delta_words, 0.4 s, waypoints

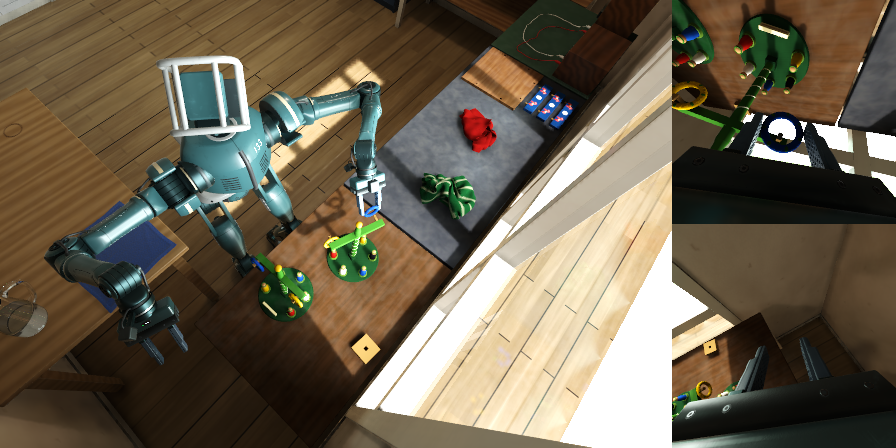R -338 893 98, 33 74 -58, -87 0 -50, 44. L 160 1103 589, 16 81 -57, 88 15 46, 57. Base. Camera 1322, 4 90 43, 100 -4 0

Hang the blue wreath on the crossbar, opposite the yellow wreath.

R right 0 L right 14 down 6 near 26 tipaway 0 close 10 B500500500
